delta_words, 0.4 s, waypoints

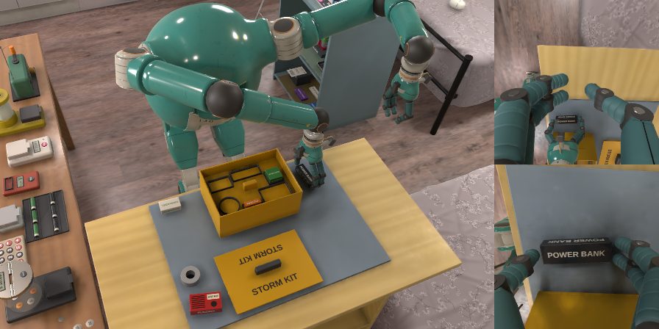R 224 1159 948, 1 100 0, 47 0 -88, 91, tips 0 -55 145, 12 54 146, -12 53 146. L 469 966 1018, 1 100 0, 37 0 -93, 19, tips 0 19 145, 12 -18 146, -12 -17 147. Base. Camera 1893, 2 76 64, 100 -3 0

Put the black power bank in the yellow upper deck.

R down 2 tipaway 0 close 12t500507500i500495500m500494500 L tipaway 0 open 1t500500500i500500500m500500500
